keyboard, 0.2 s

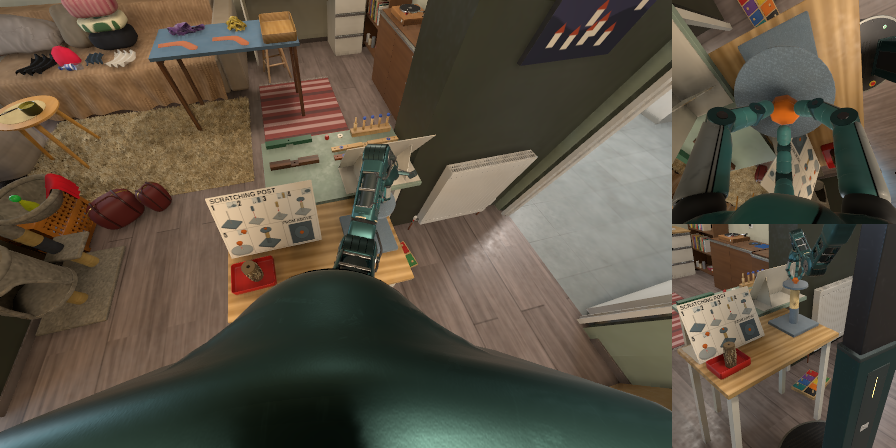R 153 655 504, 0 100 0, -63 0 -77, 30, tips 0 -23 152, 20 11 152, -20 12 152. Base. Camera 971, 0 87 50, 100 0 0

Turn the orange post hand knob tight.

> a1 f2 e24
